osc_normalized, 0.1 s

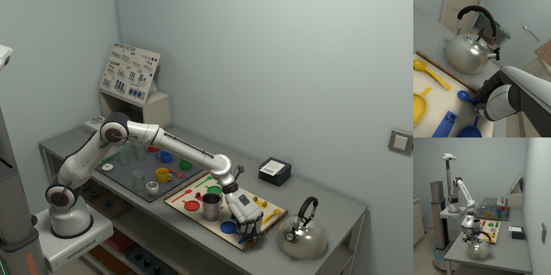R 478 -591 34, 0 1 -100, -4 -100 -1, 5, tips 21 52 178, 34 77 179, 9 78 178, -14 59 84, -31 58 76. Base. Camera -514 -1250 1113, 66 58 -48, 66 -75 -1

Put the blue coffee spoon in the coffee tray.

[0.000, 0.000, 0.000, 0.000, 0.000, 0.000, 0.92, 0.000, -0.014, 0.000, 0.001, 0.006, -0.007, 0.000, 0.006, -0.006, 0.000, 0.000, 0.000, 0.000, 0.000, 0.000, 0.000, 0.000, 0.000]
